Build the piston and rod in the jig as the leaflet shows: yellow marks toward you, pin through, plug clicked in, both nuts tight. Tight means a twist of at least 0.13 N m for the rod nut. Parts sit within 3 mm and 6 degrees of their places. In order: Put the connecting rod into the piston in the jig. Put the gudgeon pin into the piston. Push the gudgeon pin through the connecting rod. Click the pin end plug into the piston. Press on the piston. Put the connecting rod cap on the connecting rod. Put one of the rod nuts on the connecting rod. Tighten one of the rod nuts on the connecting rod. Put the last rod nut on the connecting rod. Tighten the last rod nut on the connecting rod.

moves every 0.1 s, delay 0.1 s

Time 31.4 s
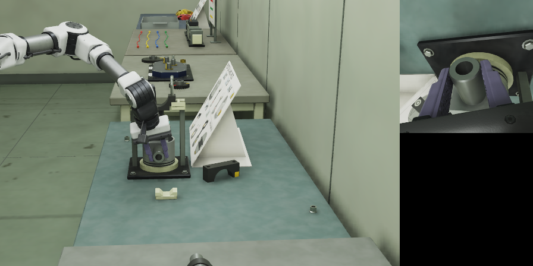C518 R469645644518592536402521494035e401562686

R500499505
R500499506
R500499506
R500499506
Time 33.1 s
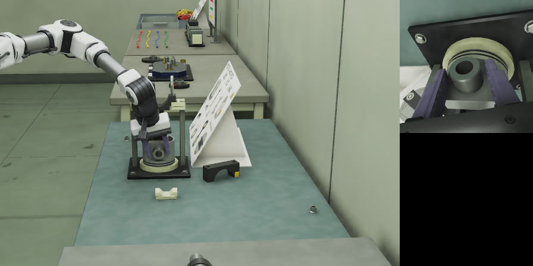C518 R468645651517592536402521493046e396561688

hold
R500500498501500500500
R501500495503499500500
R501501490507498501500
R501502485510498501500
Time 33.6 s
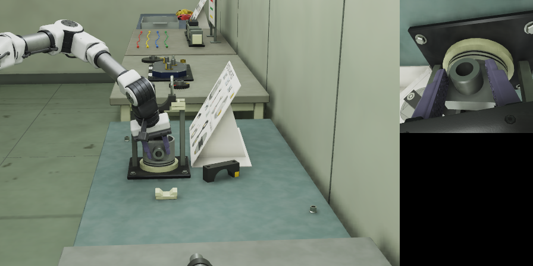C518 R468645650517591537403521493046e398561688

R501501483510498501500
R501501487508498501500
R501500493505499500500
hold
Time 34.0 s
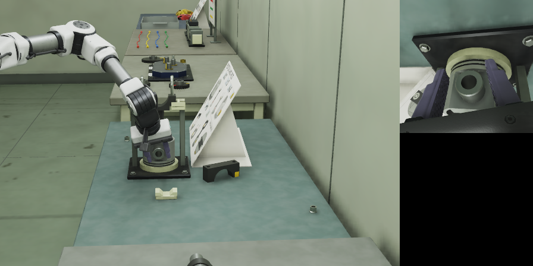C518 R469646644515586549402521493046e409561681

R500500499501500500500
hold
R500500500500500500461
hold
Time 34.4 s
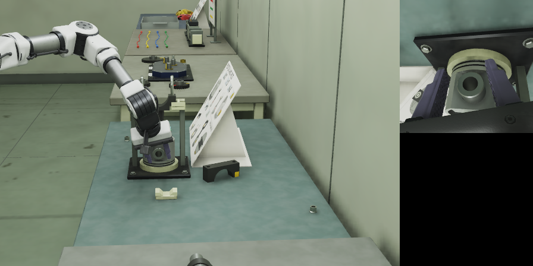C518 R469646644515584551402521493046e410561680

hold
hold
hold
hold
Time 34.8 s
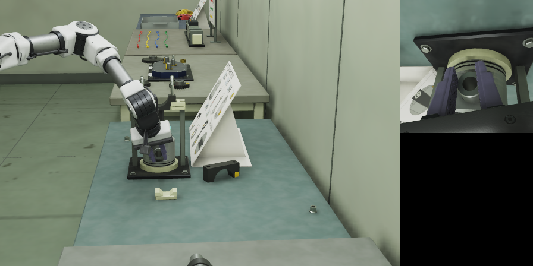C518 R469646644515585551402521494016e410561680

hold
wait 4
R499501501
R499501503e498504501
R500500505
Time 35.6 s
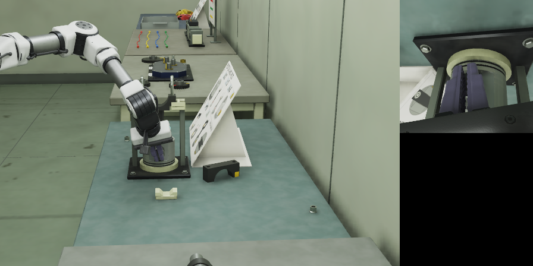C518 R469646644515585551402521493005e410561680

R500499505
R500499505
R500500505
R500500506
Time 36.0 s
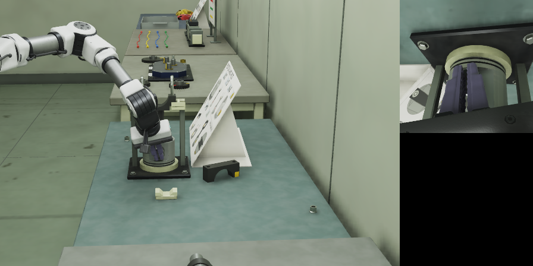C518 R469646646515585551402521494005e409562681

R500500507
R499501507
R500501506
R500500505
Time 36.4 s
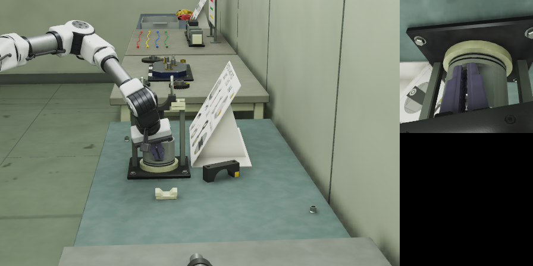C518 R469646648515585551402521493005e407561682

R500500506
R499500506
R499500506
R500500506
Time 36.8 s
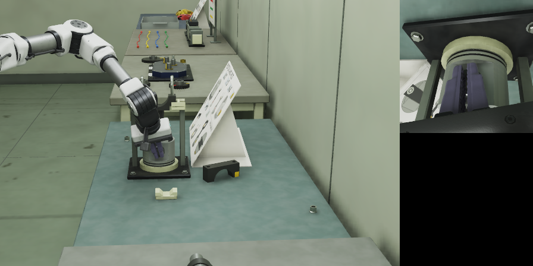C518 R468646651515585551402521493005e405561683

R500500506
R500500506
R500500506
R500500506
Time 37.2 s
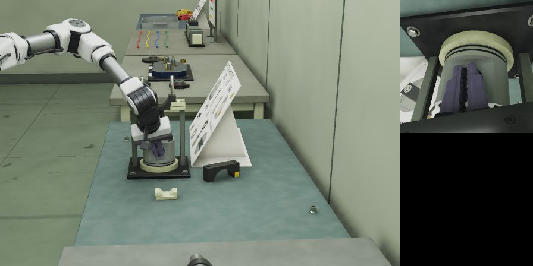C518 R468646653515585551402521493005e404560684

R500500505
R500500504
R500500504
hold
hold
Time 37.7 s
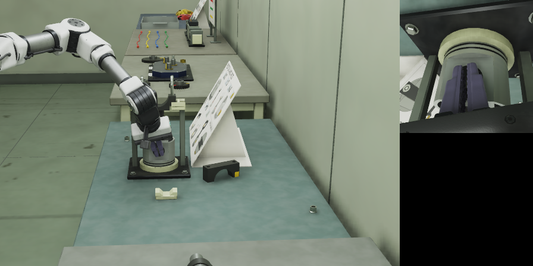C518 R468646654515585551402521494005e403560685

R504492492
R510482481501499500500
R520467475500498499500
R528456478498494497500
